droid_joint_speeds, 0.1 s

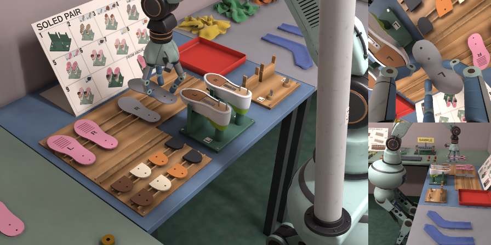R joints -10 21 103 -2 46 -14, 459 80 143, 1 0 -100, 90 43 1, 48, tips 0 -30 146, 33 19 147, -26 11 145. Torso joints 223. Base. Camera -300 861 849, 52 -60 -61, -75 -66 1

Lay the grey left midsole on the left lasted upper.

[0.23, -0.54, 0.66, 0.05, -0.13, -0.26, 0.77, 0.000, 0.000, 0.000, 0.000, 0.000, 0.000, 0.000, 0.000, 0.000, 0.000, 0.000, 0.000, 0.00]
